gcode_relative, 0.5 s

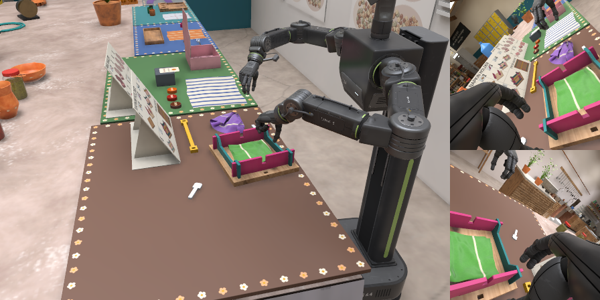R 472 -192 231, 10 14 -98, 57 80 17, 50, tips 13 8 104, 20 71 105, 5 70 105, -8 34 55, -18 33 50. L 473 189 232, 10 -14 -98, -56 81 -17, 50, tips 13 -8 105, 20 -71 105, 6 -70 105, -8 -33 55, -18 -34 49. Base. Camera 714 1274 851, -8 -85 -52, -99 10 -2

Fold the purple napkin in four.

T1 G91 G1 X-0.1 Y-2.0 Z-0.3
T2 G91 G1 X-0.2 Y-2.0 Z0.4
M100 (base) 4.9 -122.8 -6.7
